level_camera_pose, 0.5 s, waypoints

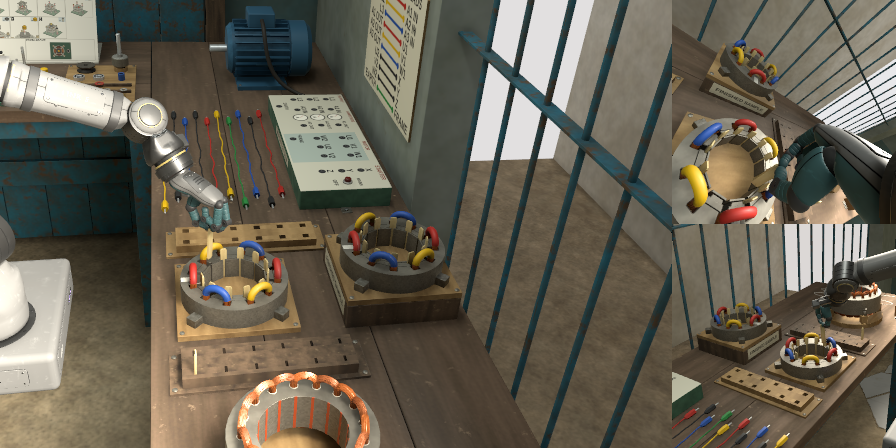R -164 688 1046, 5 100 -4, 90 -7 -44, 0, tips 15 32 90, 16 44 91, 6 38 53. Base. Camera 1637, 4 53 85, 100 -7 0
R459672511505600496590493456000t500500500i500500500m500500500 B500500500

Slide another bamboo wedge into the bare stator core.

R456679521506600495580492440000t501505497i501495498
